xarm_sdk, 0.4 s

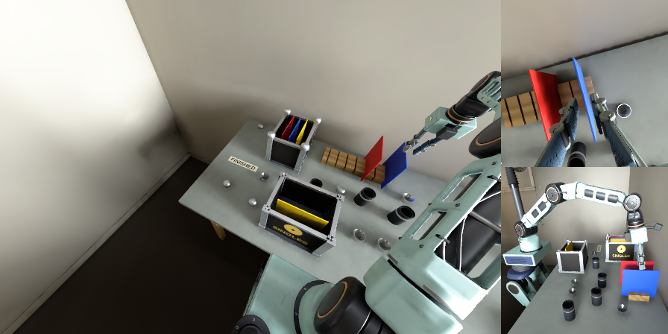R 715 -189 211, 21 0 -98, 0 -100 0, 24. Base. Head 28 52. Camera -14 170 698, 54 29 -79, 47 -88 0
arm.set_servo_cartesian([714.6, -188.7, 210.6, 179.8, -12.3, 0.1])
arm.set_gripper_position(148)
base.move(0.0, 0.0, 0.0)
head.move(28.0, 52.0)

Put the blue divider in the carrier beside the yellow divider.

arm.set_servo_cartesian([716.7, -187.9, 171.9, 179.8, -12.2, 0.4])
base.move(-0.1, -0.1, 0.0)
